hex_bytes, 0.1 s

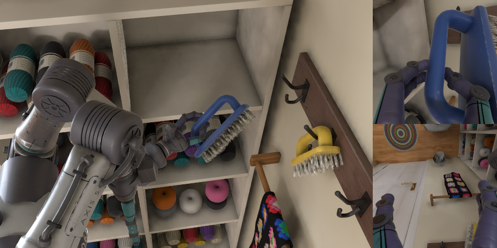R -78 506 285, 6 100 1, -15 0 99, 83, tips 0 -50 96, 8 49 97, -8 49 97. L 33 635 567, 76 -10 64, 65 20 -74, 11, tips 0 12 95, 8 -10 97, -8 -11 96. Camera 798, 0 75 66, 100 0 0

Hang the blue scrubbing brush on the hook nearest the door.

80080080080080080000080080080080080080080080080083E8DE7F776F898797FF0800800800800800800800800800
